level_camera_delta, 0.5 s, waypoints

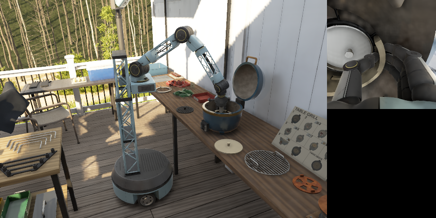R 435 772 1764, 13 90 43, 16 -44 88, 11, tips 0 -18 175, 30 13 176, 0 17 178, -30 13 177. Base. Camera 894, -2 38 92, 100 5 0

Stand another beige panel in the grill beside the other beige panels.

R501509497497500502499t500499500i500501500m500501500r500501500 B500500500
